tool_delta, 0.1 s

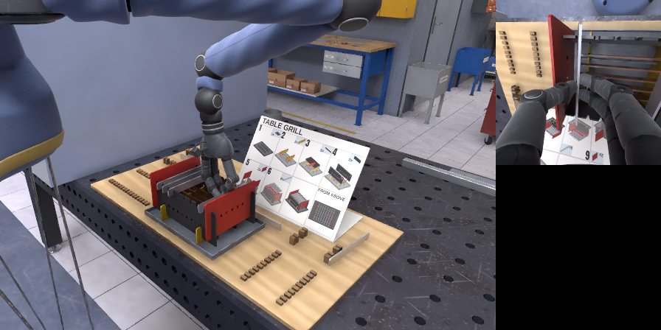R -61 560 979, 15 98 -14, -70 20 68, 0, tips 0 -12 176, 15 9 178, -15 10 177. Base. Camera 725, 1 44 90, 100 -2 0

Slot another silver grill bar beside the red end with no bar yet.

R500500499500500500501t500498500i500502500m500502500 B500500500
